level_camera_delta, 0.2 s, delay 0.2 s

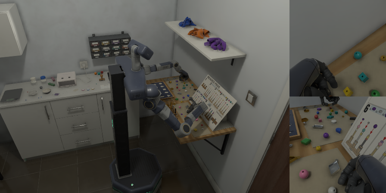R 378 1190 1506, -52 82 24, 43 1 90, 13, tips 17 27 106, 17 66 108, 6 43 74, -10 40 66, -21 39 60. L 407 1170 1983, 0 100 0, -95 0 -31, 11, tips 17 -28 107, 17 -66 108, 6 -43 74, -10 -40 66, -21 -39 59. Base. Camera 2062, 0 57 82, 100 0 0

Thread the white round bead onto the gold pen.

R488513507500499500501t500500500i500500500m500500500l499500500 L500500500t500500500i500500500m500500500r500500500l501500501
